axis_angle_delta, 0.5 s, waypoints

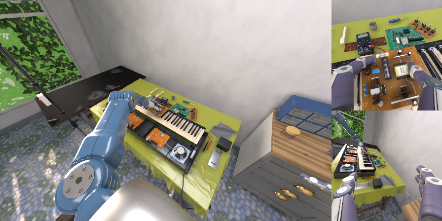R 603 -329 1122, 47 87 -16, 85 -40 34, 126, tips 0 -75 146, 12 74 147, -12 74 147. L 704 551 879, 70 -15 -69, -27 -96 -7, 86, tips 0 55 146, 12 -35 147, -12 -62 145. Camera 148 49 1563, 57 42 -70, 58 -81 -1

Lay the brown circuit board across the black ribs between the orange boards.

right position: 0.0 0.0 0.0; rotation: -0.27 0.51 -0.82 0.4
left position: -10.0 -0.6 -0.1; rotation: -0.33 -0.54 -0.77 0.6; gripper: 7.1; thumb: 0.0 -1.7 0.0; index: 0.0 0.0 0.0; middle: 0.0 3.3 0.0
